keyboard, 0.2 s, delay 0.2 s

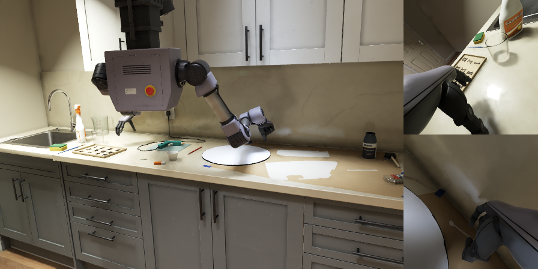R 363 476 1843, 28 96 10, 35 -20 91, 13, tips 15 26 108, 23 66 109, 5 43 74, -11 40 66, -27 38 59. L -526 445 2084, 2 100 8, 85 -6 53, 96, tips 15 12 123, 26 -105 124, 5 -106 125, -16 -106 122, -40 -102 103. Base. Camera 536, -1 23 97, 100 5 0

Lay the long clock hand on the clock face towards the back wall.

R> d9 f13 w10 k1 e1 j4 x4 thumb 0 5 0
